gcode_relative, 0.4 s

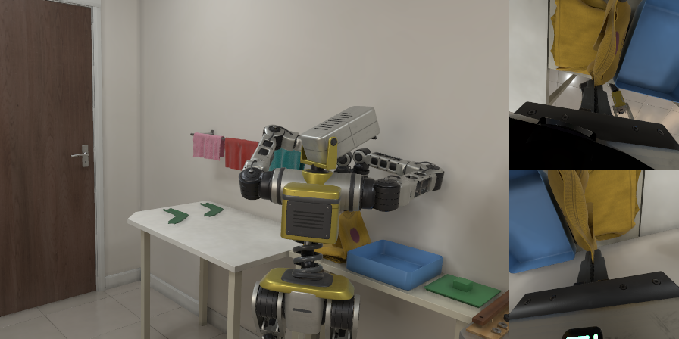R 456 -131 221, 11 2 -99, 52 85 7, 4. L 345 -64 222, 12 2 -99, -52 -85 -8, 3. Base. Camera -1454 -164 649, 96 24 -16, 25 -97 4

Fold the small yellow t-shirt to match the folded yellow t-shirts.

T1 G91 G1 X15.8 Y25.8 Z-19.3 A-3.3 B1.8 C-0.5 S1.1
T2 G91 G1 X16.3 Y25.7 Z-19.6 A-3.0 B2.1 C-0.5 S0.0
